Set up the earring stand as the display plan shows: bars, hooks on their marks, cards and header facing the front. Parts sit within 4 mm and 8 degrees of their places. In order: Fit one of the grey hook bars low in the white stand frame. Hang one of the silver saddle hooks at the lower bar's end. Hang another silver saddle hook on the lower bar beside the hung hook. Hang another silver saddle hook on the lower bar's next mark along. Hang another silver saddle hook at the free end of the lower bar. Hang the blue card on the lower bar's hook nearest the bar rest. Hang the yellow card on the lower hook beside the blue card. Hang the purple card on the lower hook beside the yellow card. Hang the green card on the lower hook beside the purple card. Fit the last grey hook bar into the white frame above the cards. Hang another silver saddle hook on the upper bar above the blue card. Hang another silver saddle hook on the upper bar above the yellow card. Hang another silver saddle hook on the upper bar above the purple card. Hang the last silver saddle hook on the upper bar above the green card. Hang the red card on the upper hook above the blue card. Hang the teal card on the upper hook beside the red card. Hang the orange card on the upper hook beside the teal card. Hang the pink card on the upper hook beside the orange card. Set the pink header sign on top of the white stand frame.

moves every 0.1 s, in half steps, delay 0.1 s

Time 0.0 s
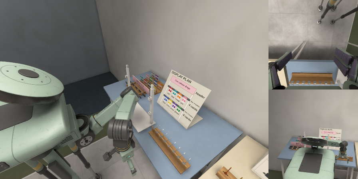C536 R480650314500600500449500586120e483620399

hold
R500494500
R500480500e500482500
R500464500e500464500
R500452500e500452500
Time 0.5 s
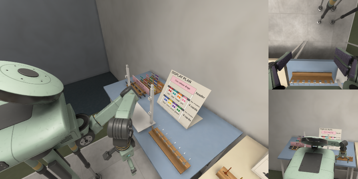C536 R480646315500600500449500586120e483616399

R500454500e500454500
R500462500e500458500
R500476500e502472500
hold
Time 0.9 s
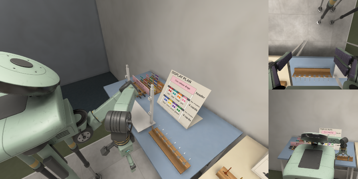C536 R480638314500600500449500586120e483610399

R500500500
hold
hold
R500500502500500500460
R504502513500500500460
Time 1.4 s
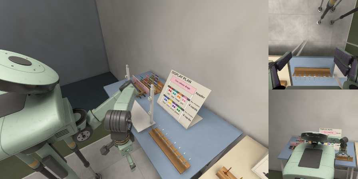C536 R480638314500600500449500586120e483608399

R508502531500498500460
R514504561500494500460e453498562
R516506587500490498460e429498587
R514504603498484498460e405494598
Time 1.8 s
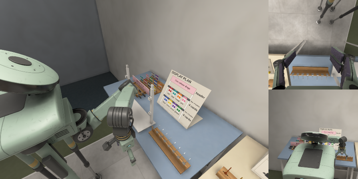C536 R482639323500600500446500584094e475609410

R511500611498480498460e397502597
R508500612498474498460e384498589
R506500614498472498460e384504575
R510500617498468498460e374498565
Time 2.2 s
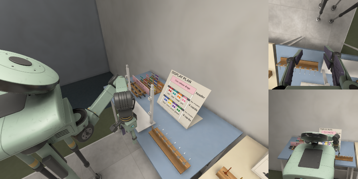C536 R484639346502600498434503575057e453610429

R514500615498468498462e384502550
R521502610498470498500e390496535
R525504611498470500500e408504525
R531504611498470500500e427508518
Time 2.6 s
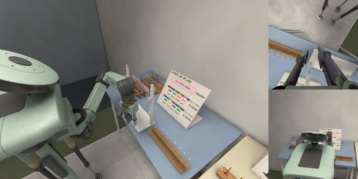C536 R487640369504600496419505559021e430610437

R533502612498472500500e434496509
R535500610498474500500e445488502
R535496608500474500500
R536492606500474500500
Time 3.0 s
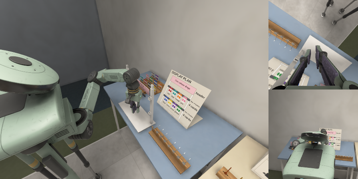C536 R494640392504600495409506542014e418610439

R533486608500474498500
R531478609501472496500
R525474607501472496500
R521470606501472496500
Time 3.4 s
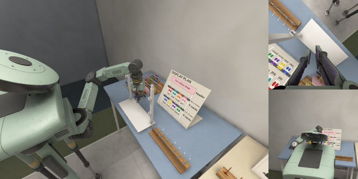C536 R500637414506600495403507523014e416611440

R519466606501472496500
R515462609501472496500
R509464608501472496500
R505468608503472496500
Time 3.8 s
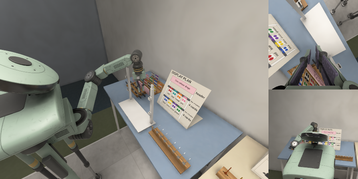C536 R503630437509599495401510504014e417609439

R499474607502472498500
R495484610502470500500
R489496609502472500500
R483510609502472502500
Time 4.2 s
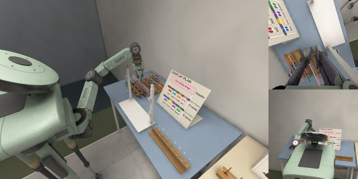C536 R502625456511599497402510486014e418607438

R479524608501474504500
R476542600501476506500
R472556597501478508500
R474566585501480508500
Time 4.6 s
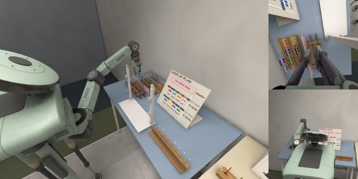C536 R496631481508600498406507466014e423609438

R475576577503482508500
R477588565503484508500
R480594554503488508500
R486598538503492505500
